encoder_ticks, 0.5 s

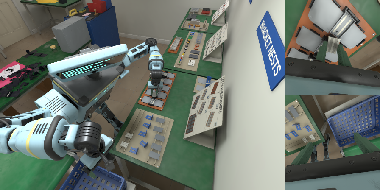R joints 4 136 41 99 131 -88 35, 469 -312 311, 0 0 -100, 0 -100 0, 110. L joints 141 77 -118 135 -89 84 3, 344 334 58, -8 2 -100, -81 -58 5, 28. Torso joints 367. Base. Camera 729 -397 923, -39 56 -73, 84 54 -3
2092,3596,2510,3173,3533,1044,2443,110,3649,2920,702,3587,1033,3008,2078,28,367,0,0,2048

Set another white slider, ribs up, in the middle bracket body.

2091,3597,2510,3173,3533,1044,2443,110,3639,3111,739,3517,993,3097,1599,25,367,0,0,2048
